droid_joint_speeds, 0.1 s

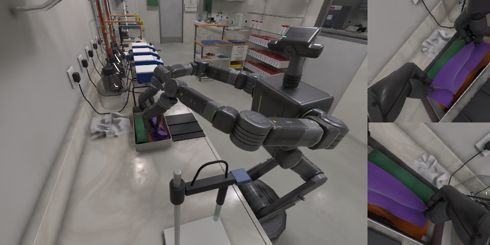R joints 106 47 -91 81 -104 69 -143, 635 -280 38, -7 0 -100, 100 1 -7, 3, tips 15 33 125, 21 51 126, 3 51 126, -13 47 122, -28 49 110. L joints 108 3 -89 63 73 -70 47, 627 -81 75, -1 0 -100, -95 30 2, 0, tips 15 -37 126, 22 -49 125, 4 -48 126, -13 -47 122, -28 -49 109. Torso joints 208. Base. Camera 675 561 547, -23 -79 -57, -96 26 2

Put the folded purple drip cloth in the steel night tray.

[0.00, 0.00, 0.00, 0.00, 0.00, 0.00, 0.00, 1.00, 0.000, 0.000, 0.000, 0.000, 0.000, 0.000, 0.000, 0.000, 0.000, 0.000, 0.000, 0.000, 0.000, 0.000, 0.000, -0.09, -0.02, -0.03, -0.07, -0.05, 0.09, -0.03, 1.00, 0.000, 0.000, 0.000, 0.000, 0.000, 0.000, 0.000, 0.000, 0.000, 0.000, 0.000, 0.000, 0.000, 0.000, 0.000, 0.000, 0.000, 0.000, 0.00]
